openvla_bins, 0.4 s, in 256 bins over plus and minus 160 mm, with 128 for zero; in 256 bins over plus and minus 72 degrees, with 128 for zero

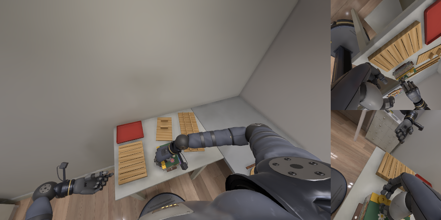R -14 313 659, 1 68 74, -98 14 -11, 16, tips 13 31 124, 23 63 125, 6 61 124, -10 43 56, -22 42 51. L -284 318 549, 93 -35 8, -16 -62 -76, 19, tips 15 -23 124, 15 -71 125, 7 -43 74, -10 -40 66, -21 -39 59. Base. Camera 771, 0 -68 -74

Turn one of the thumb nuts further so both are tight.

127 128 128 128 165 169 4 128 128 128 128 128 128 128 128 128 128 128 128 128 128 128 128 128 128 128 128 128 50 128 128 128 128 128 128 128 128 128 128 128 128 128 128 128 128 128 128
